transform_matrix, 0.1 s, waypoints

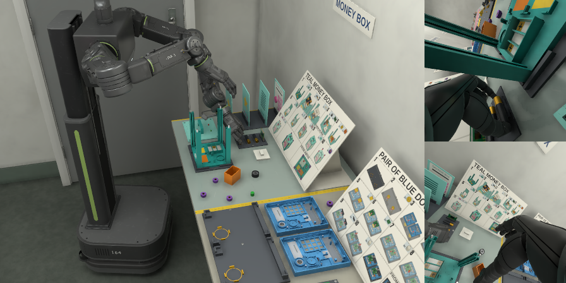R 507 -259 299, 0 0 -100, 100 0 0, 81, tips 13 -10 103, 18 89 104, 3 90 105, -11 90 102, -24 88 86. L 580 -137 14, 48 11 -87, -34 94 -7, 31, tips 12 -8 104, 12 -66 105, 5 -37 55, -8 -34 50, -18 -33 45. Base. Camera 578 -1679 1092, -6 82 -58, 100 6 -2
right matrix: 0.000 1.000 -0.002 0.507 1.000 0.000 0.002 -0.259 0.002 -0.002 -1.000 0.299; gripper: 0.081; thumb: 0.013 -0.010 0.103; index: 0.018 0.089 0.104; middle: 0.003 0.090 0.105; ring: -0.011 0.090 0.102; little: -0.024 0.088 0.086
left matrix: -0.808 -0.336 0.485 0.580 -0.323 0.939 0.113 -0.137 -0.493 -0.065 -0.867 0.014; gripper: 0.031; thumb: 0.012 -0.008 0.104; index: 0.012 -0.066 0.105; middle: 0.005 -0.037 0.055; ring: -0.008 -0.034 0.050; little: -0.018 -0.033 0.045
base: 0.000 0.000 0.000

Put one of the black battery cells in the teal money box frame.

right matrix: 0.000 1.000 -0.001 0.507 1.000 0.000 0.001 -0.259 0.001 -0.001 -1.000 0.299
left matrix: -0.807 -0.337 0.485 0.580 -0.324 0.939 0.112 -0.138 -0.493 -0.067 -0.867 0.031; gripper: 0.016; thumb: 0.013 -0.025 0.102; index: 0.014 -0.050 0.102; middle: 0.005 -0.037 0.054; ring: -0.008 -0.034 0.049; little: -0.018 -0.033 0.044
